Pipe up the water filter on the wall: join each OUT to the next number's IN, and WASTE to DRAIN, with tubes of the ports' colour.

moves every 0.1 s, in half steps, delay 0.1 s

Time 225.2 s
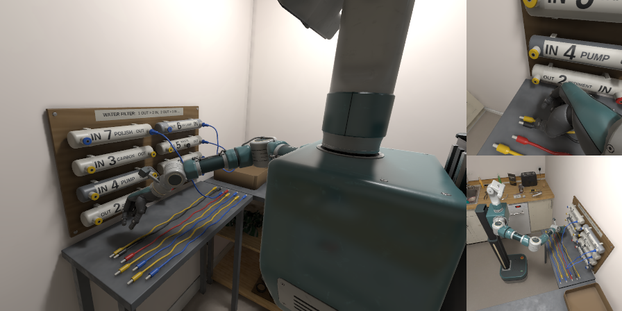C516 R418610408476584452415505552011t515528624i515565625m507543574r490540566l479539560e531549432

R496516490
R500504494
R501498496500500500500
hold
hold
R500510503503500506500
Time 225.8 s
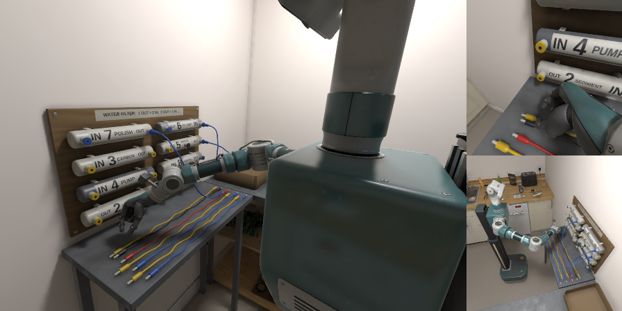C516 R418613406477584451412504547011t515528624i515565625m507543574r490540566l479539560e529552431

R500520508505500511500
R503530514510500516500
R501532516510500519500
R504538513508498517500
R503540509507498513500
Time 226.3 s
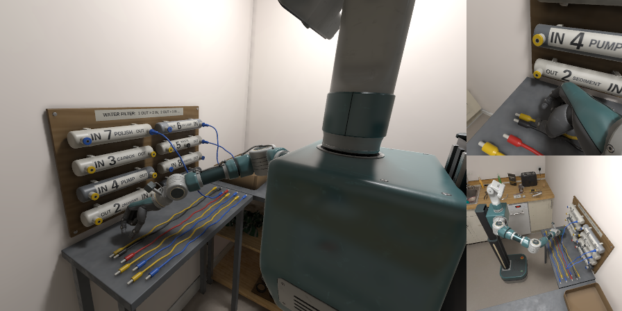C516 R417619410469584456412492547011t515528624i515565625m507543574r490540566l479539560e532557431

R501534504504500507500
R499524499
R490512501
R483504505e475484494
R476502509e468474492
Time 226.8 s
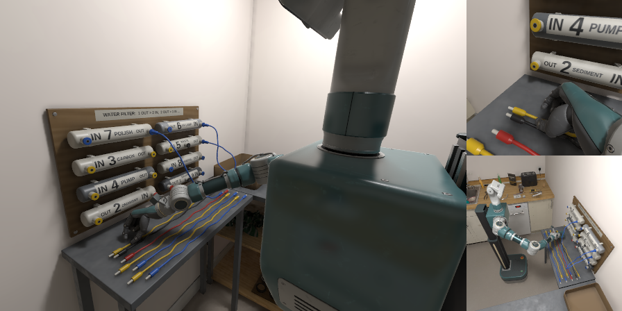C516 R417626412464584458412485546011t516528624i515565625m507543574r490540566l479539560e532563429

R474500511e466476491
R486488505t498500500e483482497
R497474497e499482504
R502460490497500494500e497470506
R502454484493500487500e490462504
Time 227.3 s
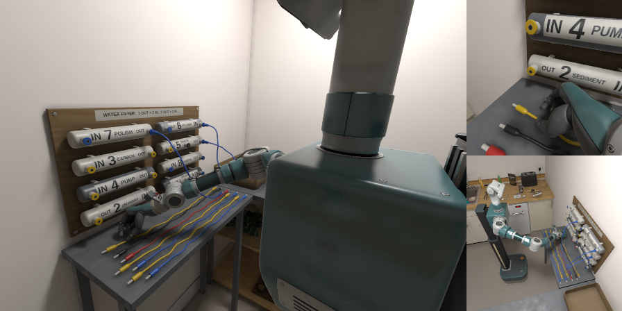C516 R412624414464584458412485546011t515528624i515565625m507543574r490540566l479539560e527557429

R498458477492500483500e486462500
R498466477493500481500
R498472480493500484500
R499478484495500489500
R500488492497500494500
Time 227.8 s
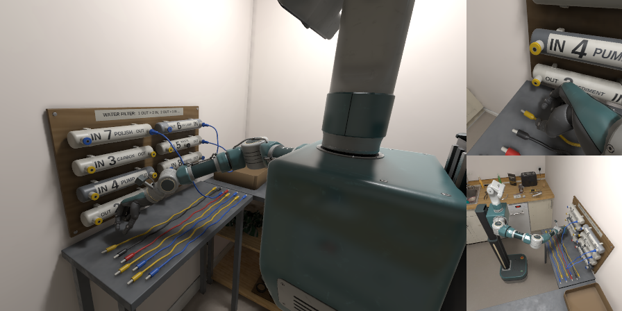C516 R412614410476584452412502547011t515528624i515565625m507543574r490540566l479539560e523548429

hold
R501500496
hold
hold
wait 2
R496508490500506500500
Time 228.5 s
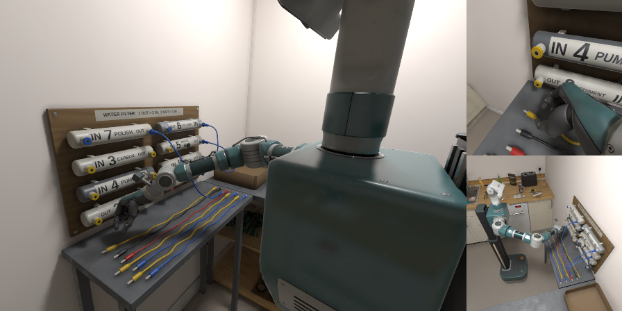C516 R412613409478585451412503547011t515528624i515565625m507543574r490540566l479539560e523548429

R492518483500512500500
R488528476501518501500
R485536473501522501500
R486540474501520501500
R489542480501516501500e482536481
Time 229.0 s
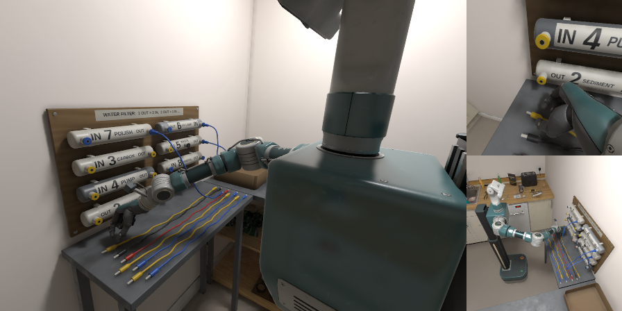C516 R408621404470585456420503560011t515528624i515565625m507543574r490540566l479539560e518551425

R495536489501510501500
R499528493
hold
R501504499
hold
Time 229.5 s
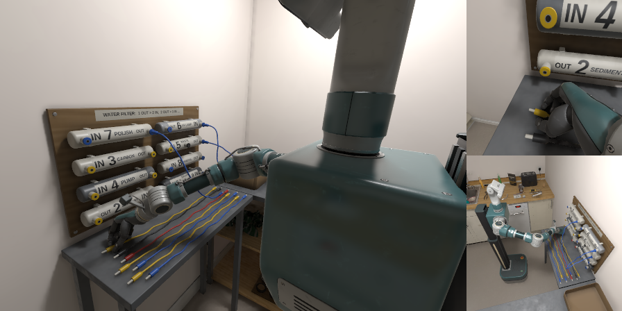C516 R407627403467584458422502563011t515528624i515565625m507543574r490540566l479539560e517556424

hold
Rt500505500i500497500
hold
Ri500496500
Rt499505500i500496500
Ri500496500
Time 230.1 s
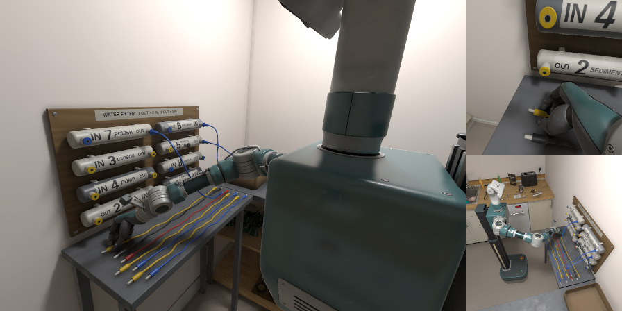C516 R407627403467585458422501563005t516533624i516562625m507543574r490540566l479539560e517556423

Rt499505500i500496500
Rt499502499i500499499
Rt500505498i501495498m500500499r500500499l500500499
Rt500510497i501491497m500500497r500500497l500500497
Rt500512496i501489497l501500497
